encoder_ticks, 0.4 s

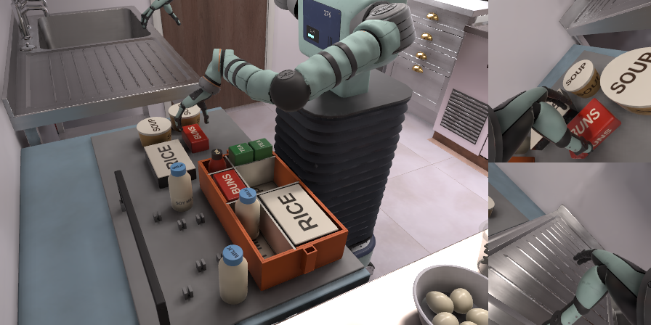R joints 87 112 -85 113 100 -54 47, 461 -459 249, 0 1 -100, 100 -9 0, 81, tips 13 -22 96, 18 101 97, 3 101 98. L joints 76 24 -75 96 66 -102 121, 500 -33 80, 0 0 -100, -100 0 0, 70, tips 13 2 105, 18 -80 105, 4 -81 105. Torso joints 251. Base. Camera 780 924 649, -34 -73 -59, -91 42 0
3035,3319,1078,3329,3189,1435,2580,81,13,-22,96,18,101,97,3,101,98,2915,2321,1193,3135,2804,884,3422,70,13,2,105,18,-80,105,4,-81,105,251,0,0,2048

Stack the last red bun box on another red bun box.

3035,3319,1078,3330,3189,1435,2580,81,12,-22,96,18,101,96,3,102,98,2903,2317,1186,3126,2783,899,3417,70,13,2,104,18,-80,105,4,-80,105,251,0,0,2048
